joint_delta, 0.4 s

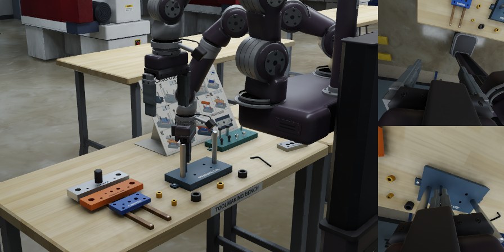R joints -39 63 21 69 0 27 9, 415 99 76, 0 0 -100, 49 -87 0, 7. L joints 72 2 3 133 0 43 -72, 143 438 390, 0 0 -100, 0 -100 0, 94. Torso joints 911. Base. Camera -681 1221 736, 66 -68 -33, -72 -69 0

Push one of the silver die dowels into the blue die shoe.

R500499501501500499500493 L500500500499500501500500 B500500500
